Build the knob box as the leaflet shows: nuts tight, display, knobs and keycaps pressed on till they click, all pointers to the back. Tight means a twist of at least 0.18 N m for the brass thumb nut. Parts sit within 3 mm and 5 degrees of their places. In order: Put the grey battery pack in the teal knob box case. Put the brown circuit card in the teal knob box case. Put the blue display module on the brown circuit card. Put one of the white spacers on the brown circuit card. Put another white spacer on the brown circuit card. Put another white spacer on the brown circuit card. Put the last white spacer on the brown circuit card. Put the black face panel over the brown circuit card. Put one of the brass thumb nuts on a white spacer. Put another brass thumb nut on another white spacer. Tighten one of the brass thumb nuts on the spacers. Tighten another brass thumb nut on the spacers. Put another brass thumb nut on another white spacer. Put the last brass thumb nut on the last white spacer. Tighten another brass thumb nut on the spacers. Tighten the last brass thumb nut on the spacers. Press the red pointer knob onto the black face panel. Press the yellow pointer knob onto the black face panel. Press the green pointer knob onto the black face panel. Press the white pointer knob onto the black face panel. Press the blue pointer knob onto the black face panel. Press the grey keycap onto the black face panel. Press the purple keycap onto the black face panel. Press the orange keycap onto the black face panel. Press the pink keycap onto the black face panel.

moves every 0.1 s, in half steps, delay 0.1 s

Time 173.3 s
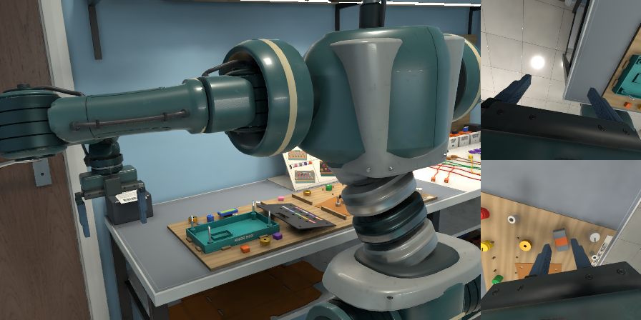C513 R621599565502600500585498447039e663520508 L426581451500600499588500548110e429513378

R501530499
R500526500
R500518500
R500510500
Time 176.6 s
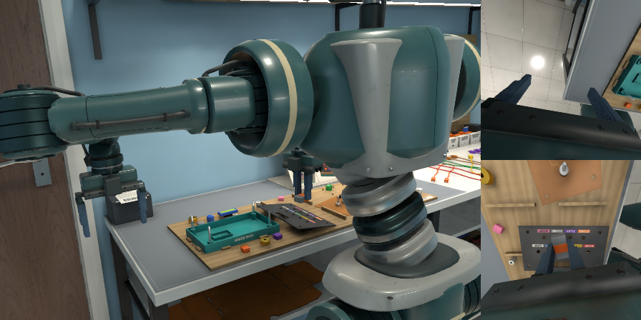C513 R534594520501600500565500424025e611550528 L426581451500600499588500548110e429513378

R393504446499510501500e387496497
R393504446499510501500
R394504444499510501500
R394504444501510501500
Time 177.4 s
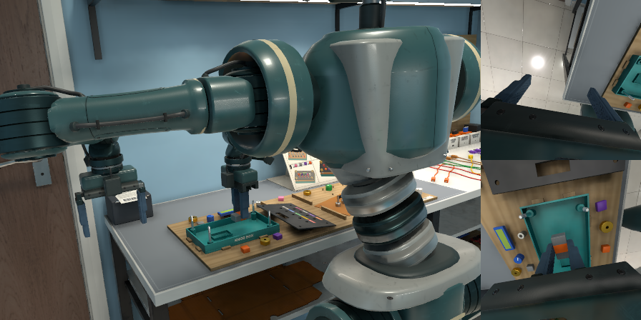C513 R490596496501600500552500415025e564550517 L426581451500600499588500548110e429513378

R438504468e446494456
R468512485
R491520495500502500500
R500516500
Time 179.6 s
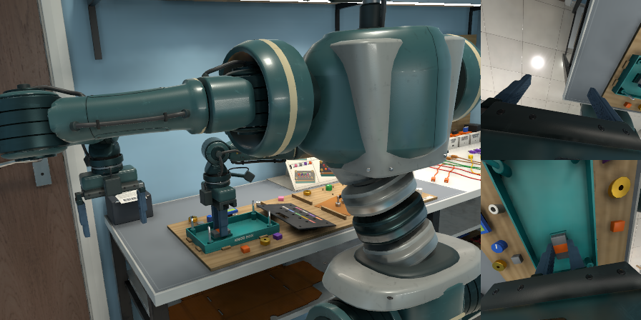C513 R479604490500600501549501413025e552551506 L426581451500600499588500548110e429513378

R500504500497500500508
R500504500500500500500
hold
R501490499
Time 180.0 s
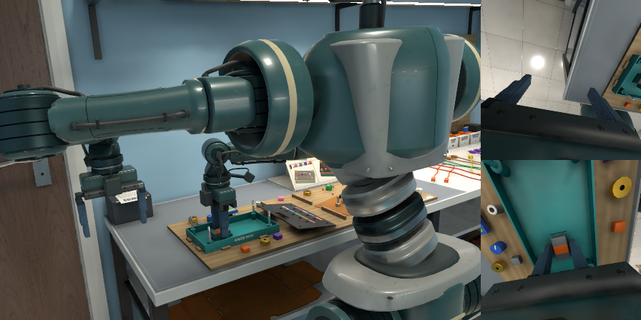C513 R479605490500600500549500413033e552551506 L426581451500600499588500548110e429513378

R501476499
R509468505
R522472515500498500500
R550478529500496500500
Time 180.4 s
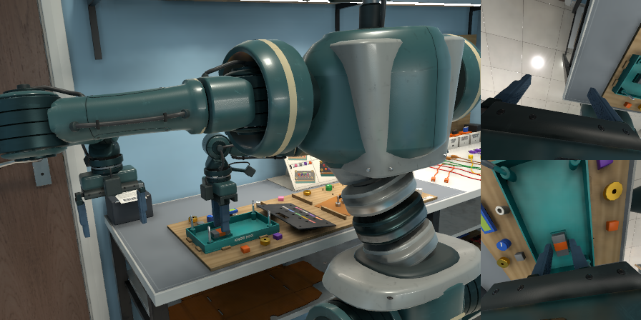C513 R480600491500600500549500413033e553550508 L425581451500600499588500548110e429513378

R581484544500494500500e576514550
R605488557500492500500e599516558
R612492561499492499500e609510556
R613492563500492497497e611502550
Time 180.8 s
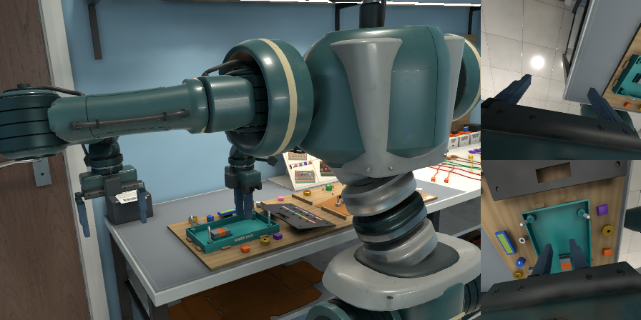C513 R497597501499600501553501415033e567551518 L426581451500600499588500548110e429513378

R612492561500492497497
R613492563501492499500
R612494561499492499500
R612492561499492499500
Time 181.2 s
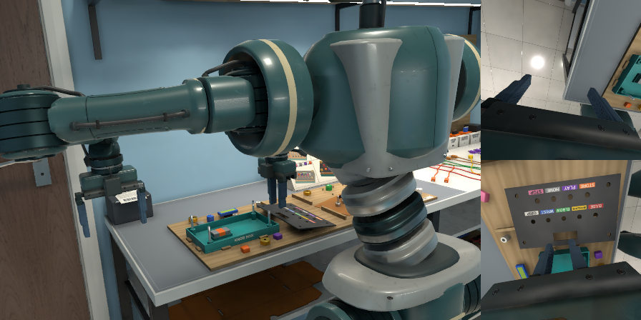C513 R521595514500600501558501418030e591551527 L426581451500600499588500548110e429513378

R612492561501492499500
R612492561501492499500
R609492561499492499500
R612492564499492499500
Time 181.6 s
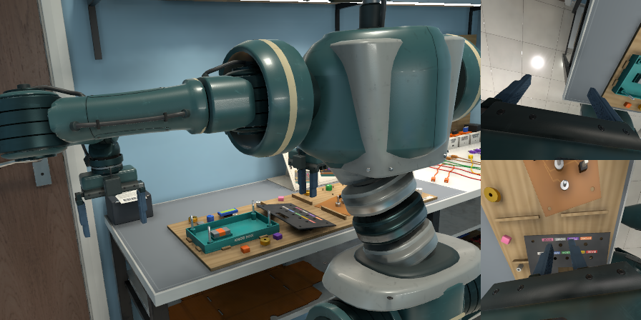C513 R544593527500600501562501422030e616545530 L426581451500600499588500548110e429513378

R611492563501492499500
R608494560501492499500
R603496559500492500500
R584504547500494500500
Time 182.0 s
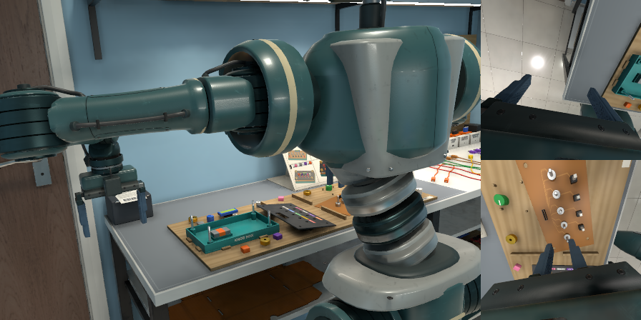C513 R567592540501600501567500426030e638536525 L426581451500600499588500548110e429513378

R554512530
R523514513
R507508504
hold
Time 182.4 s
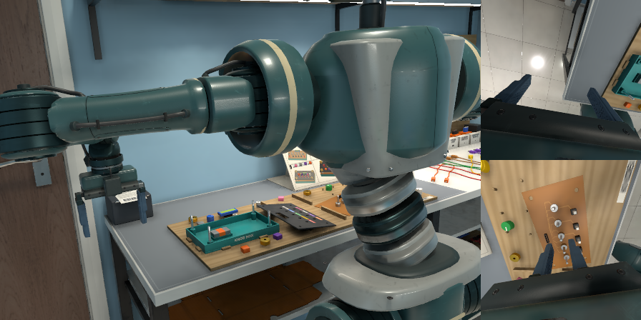C513 R577594546500600501568500427030e647532520 L426581451500600499588500548110e429513378

hold
R500500500
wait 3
R500514500
R500528500499498499500
R500536500
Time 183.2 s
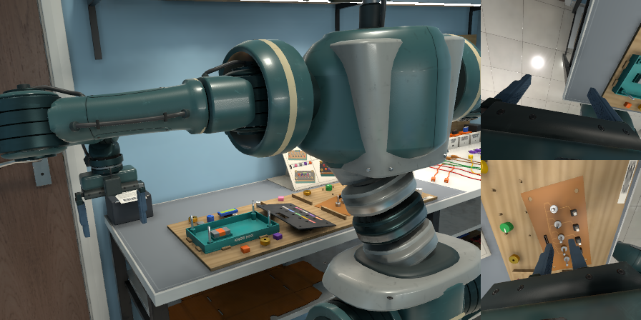C513 R577596546501600500568500427030e647532520 L426581451500600499588500548110e429513378

R499538501500500500500
R500540500
R500538500
R501526501
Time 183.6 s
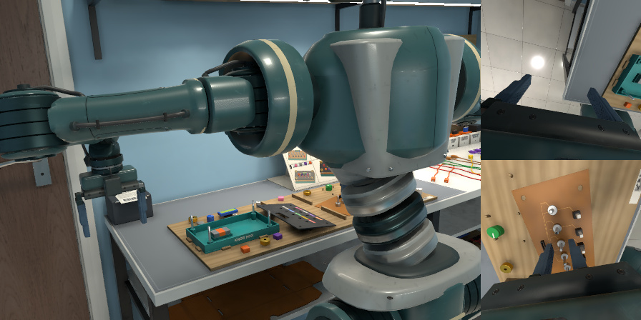C513 R577604546501600500569499427030e646535520 L426581451500600499588500548110e429513378

R500512500
R500502500
hold
R500500500500500500470
hold
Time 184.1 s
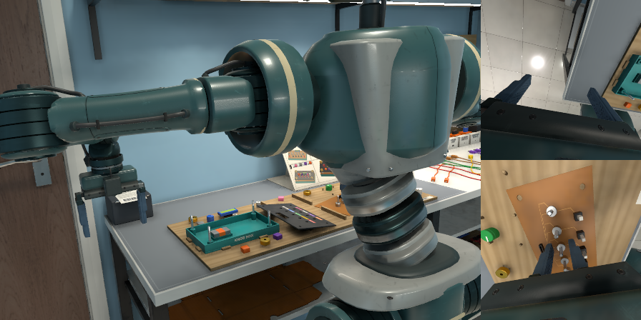C513 R577606546501600500569499427030e646536520 L426581451500600499588500548110e429513378

hold
hold
hold
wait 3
R500480500
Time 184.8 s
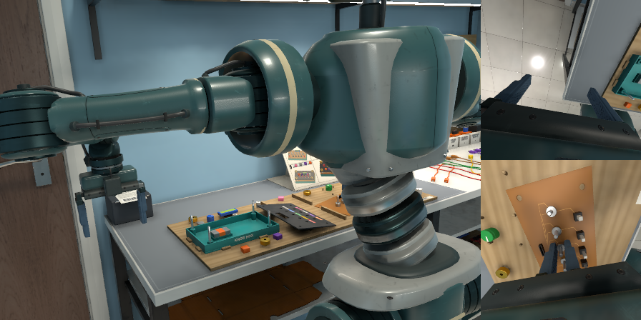C513 R577606546501600500569499427015e646536520 L426581451500600499588500548110e429513378

R499460499
R490456496
R478468488500502500500
R453474474500504500500
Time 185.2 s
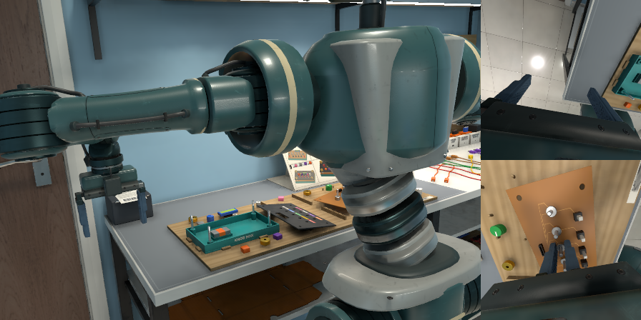C513 R576600545501600500569499427015e646534520 L426581451500600499588500548110e429513378

R433476464500504500500
R420478457500504500500
R419478456499506499500
R418478453499506499500
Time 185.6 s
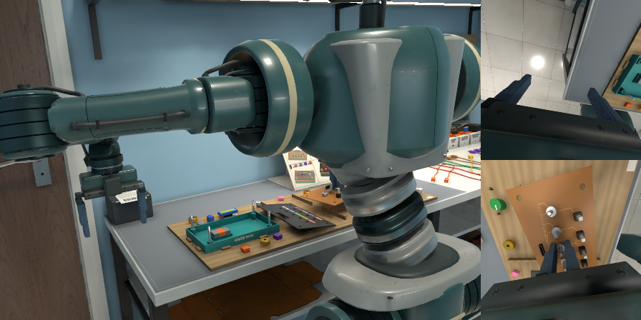C513 R564595539501600501566500425015e637538525 L426581451500600499588500548110e429513378

R419480456500506500500
R419480456500506500500
R420480457499506501500
R417480454499506501500
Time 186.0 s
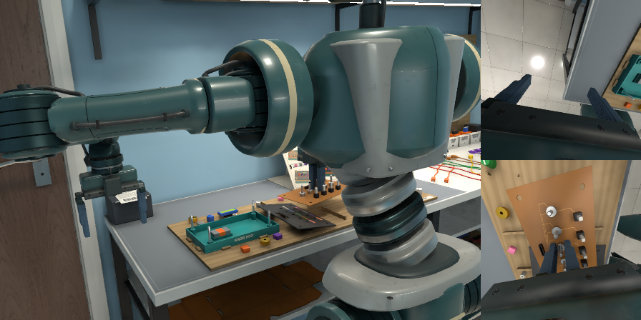C513 R547591529502600500563499422015e621543529 L426581451500600499588500548110e429513378

R417482454500506500500e410500513
R417488454500506500500e409490511
R416494456500506500500e408494503
R417496454500506500500e411500494
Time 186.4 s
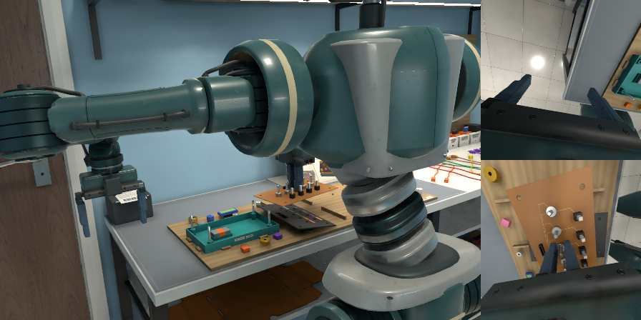C513 R529587519502600500559499419015e602543532 L426581451500600499588500548110e429513378

R416496453500506500500e411484494
R417498454501506501500e412482490
R416498456500506503500
R416500453499506501500
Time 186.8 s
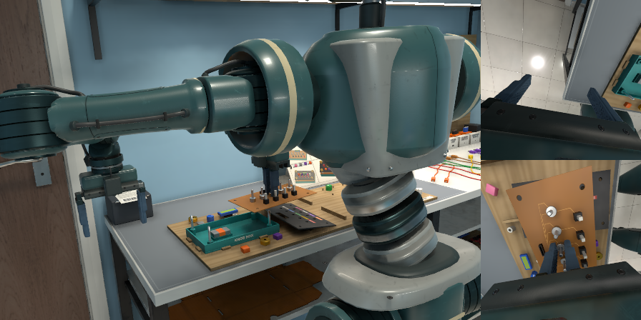C513 R512587510502600501555499417015e583541530 L426581451500600499588500548110e429513378

R417498454500506500500
R419500456500506500500
R422500458500506500500
R443506470
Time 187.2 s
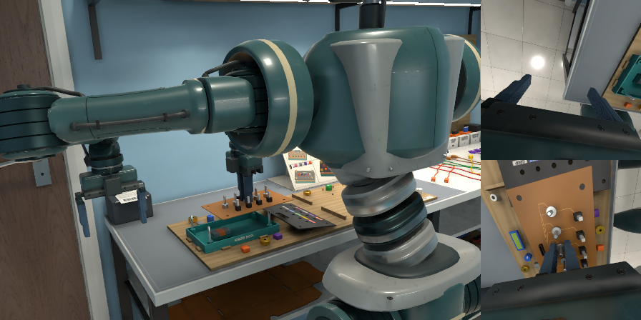C513 R494587500502600500552499414015e564540523 L426581451500600499588500548110e429513378

R467510480500502503500
R487508494500502503500
hold
hold
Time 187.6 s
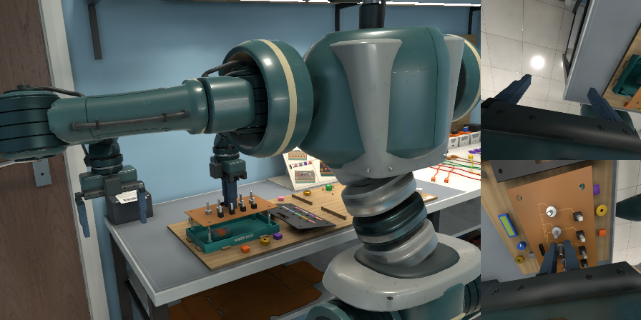C513 R486589495501600500550500413015e557540518 L426581451500600499588500548110e429513378

R500500500
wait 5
R500502500
R500508500499502501500
R500508500
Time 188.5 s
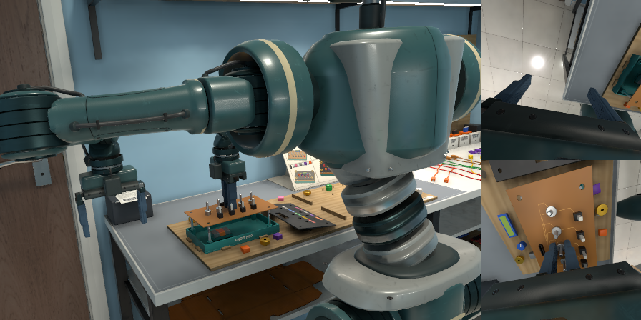C513 R486589495501600500549500413015e557540518 L426581451500600499588500548110e429513378

R500506500
R500508500
R500512500
hold
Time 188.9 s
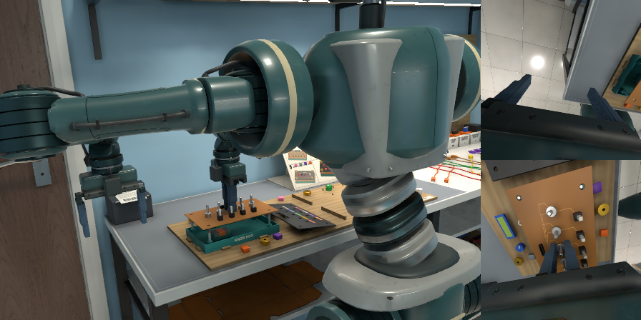C513 R486591495501600500549499413015e557541518 L426581451500600499588500548110e429513378

hold
hold
R500510500
R501518499
R501518499
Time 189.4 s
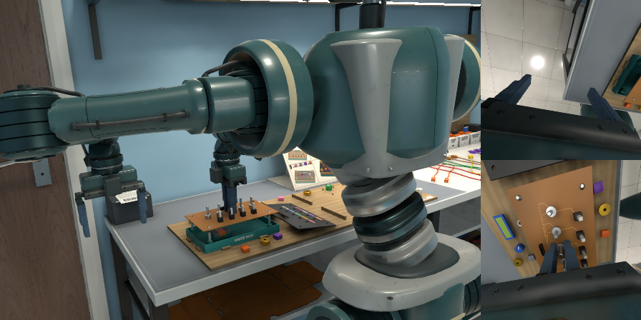C513 R486592495501600500549499413015e557542517 L426581451500600499588500548110e429513378

R500510500
R500506500
R500502500
hold
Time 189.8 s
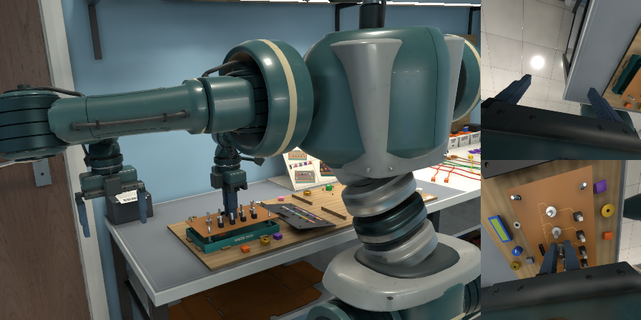C513 R486595495501600500549499413015e558543517 L426581451500600499588500548110e429513378

hold
R500506500
R500514500
R500520500
R500518500
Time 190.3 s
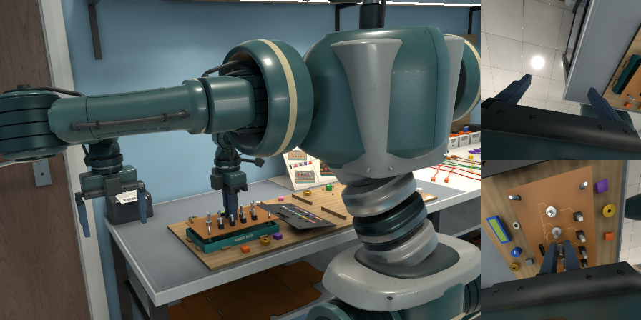C513 R486597495501600500549499413015e558543517 L426581451500600499588500548110e429513378

R500514500
R500510500
hold
hold
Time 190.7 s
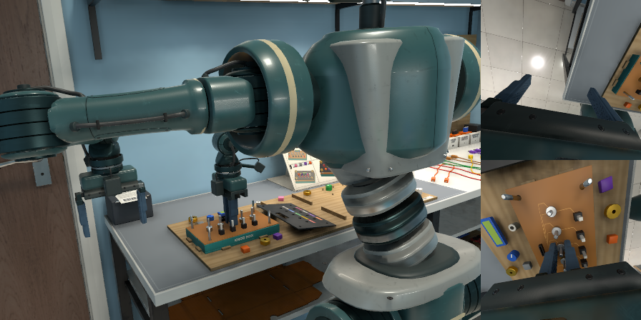C513 R486600495501600500549499413015e558545516 L426581451500600499588500548110e429513378

R500502500500500500514
R500502500500500500508
hold
hold
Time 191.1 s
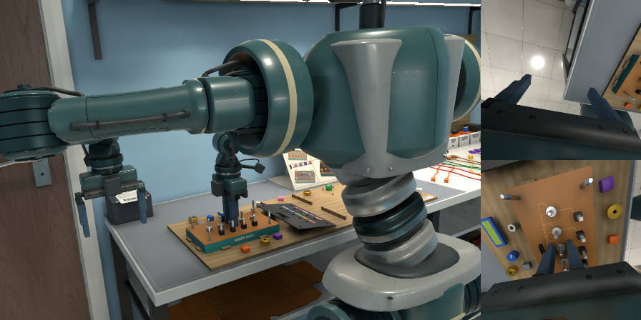C513 R486601495500600500549500413023e558545516 L426581451500600499588500548110e429513378

R500496500
R500482500
R500466500
R500456500
R500458503500500500505
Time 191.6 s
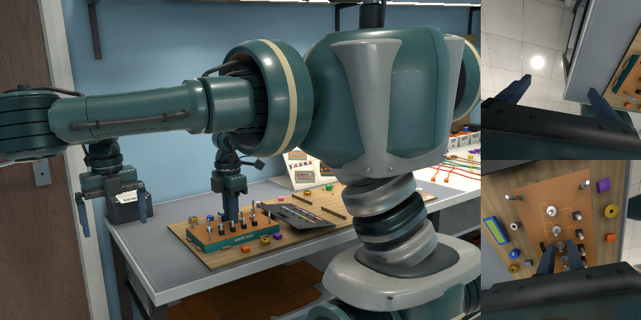C513 R486597495500600500549500413023e558543517 L426581451500600499588500548110e429513378

R499466518
R495478541500500500510
R491496578501500499500e505486510
R487510607e502488507
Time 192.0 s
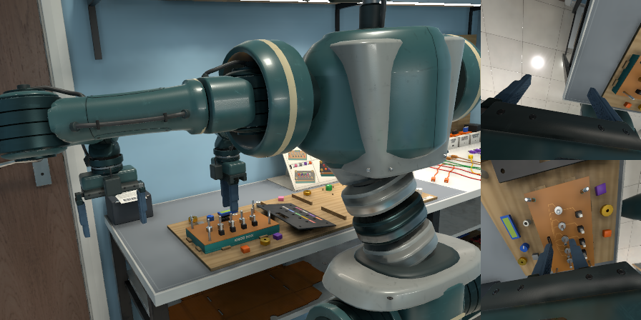C513 R485590499500600500549500413035e558540519 L426581451500600499588500548110e429513378

R487526618
R488536611
R491538581
R494532543
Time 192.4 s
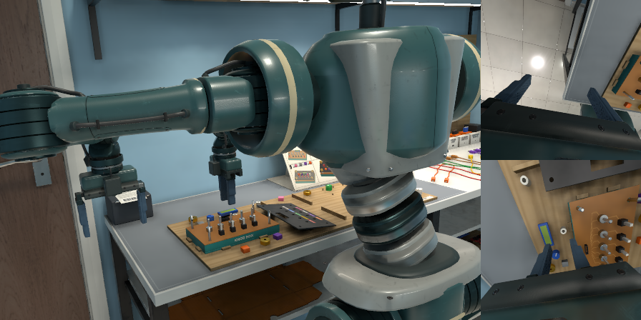C513 R483594522502600500549499413035e558537520 L426581451500600499588500548110e429513378

R496520516
hold
R499500501
hold
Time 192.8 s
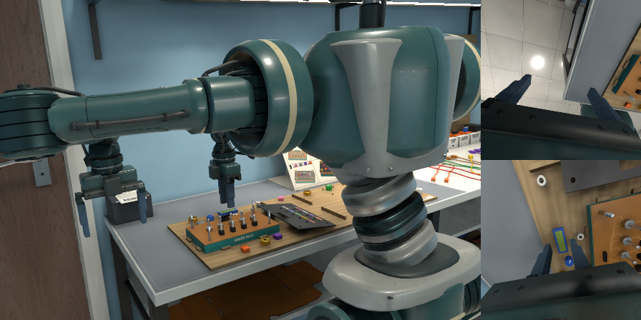C513 R482599528501600500549499413035e556538518 L426581451500600499588500548110e429513378

R500500500
hold
hold
hold
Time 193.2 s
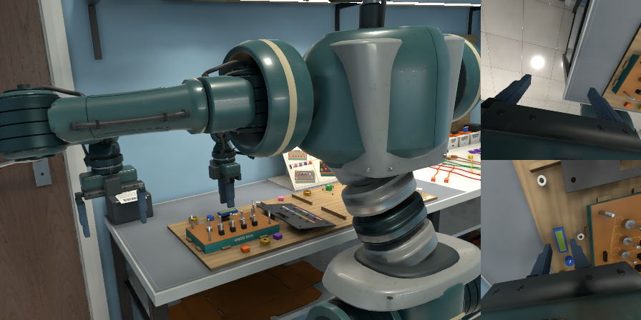C513 R482599528501600500549500413035e556537518 L426581451500600499588500548110e429513378

R501514499
R501526499501500501500
R501530499
R500526500
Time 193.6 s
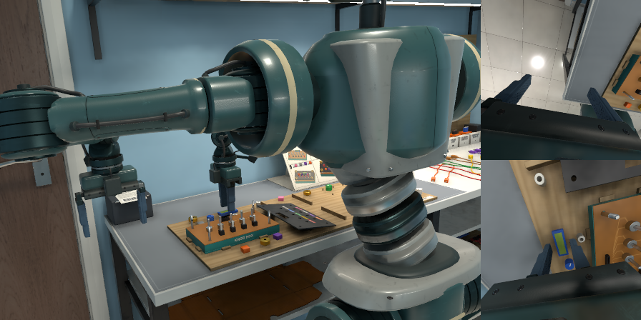C513 R482602528501600501549500413035e556539518 L426581451500600499588500548110e429513378

R500518500
R499508499
R500502500
R500502500500500500465
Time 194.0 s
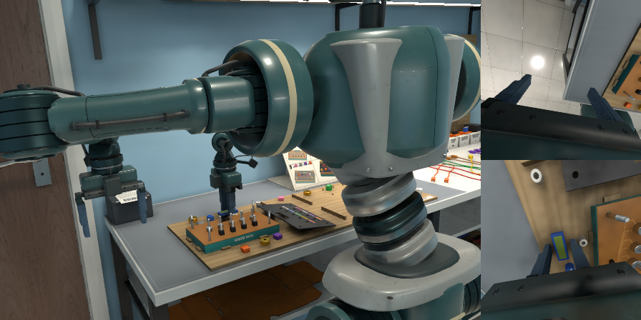C513 R482605528501600501549501413035e556540517 L426581451500600499588500548110e429513378

hold
hold
hold
hold
